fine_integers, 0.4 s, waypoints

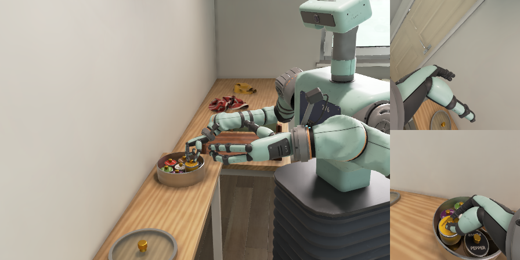R 353 -421 90, 39 60 -70, 84 -54 0, 3, tips 12 27 104, 13 49 106, 6 37 53. L 461 248 471, 40 -92 -1, -89 -39 23, 81, tips 13 10 103, 18 -89 104, 3 -89 105. Base. Camera 713 839 746, -27 -89 -37, -95 31 -6
35253,-42123,8995,-22837,-12483,-9581,312,1249,2722,10443,1316,4878,10582,581,3709,5306,46086,24842,47074,15697,-7838,13352,8060,1269,1026,10333,1784,-8897,10429,342,-8946,10526,0,0,0

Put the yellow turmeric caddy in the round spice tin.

35298,-42079,5829,-22855,-12487,-9570,0,1365,4075,10052,1512,3659,10066,575,3707,5290,46095,24832,47095,15693,-7834,13353,8060,1267,1024,10334,1784,-8896,10429,342,-8945,10527,-4,-1,3
